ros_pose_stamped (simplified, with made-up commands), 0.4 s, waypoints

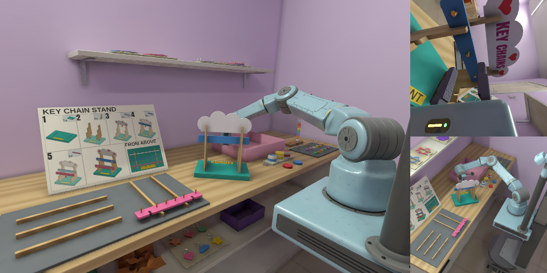R 551 22 943, -73 69 -2, -5 -2 100, 41. Base. Camera -99 691 1151, 74 -62 -24, -64 -77 3
pose: {position: {x: 0.5513, y: 0.0222, z: 0.9432}, orientation: {x: 0.298, y: -0.651, z: -0.648, w: 0.262}}
gripper: {position: 0.0409}
base: {forward: 0.0000, left: 0.0000, turn_left: 0.000}

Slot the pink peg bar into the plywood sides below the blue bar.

pose: {position: {x: 0.5620, y: 0.0485, z: 1.0161}, orientation: {x: 0.389, y: -0.670, z: -0.616, w: 0.141}}
gripper: {position: 0.0468}
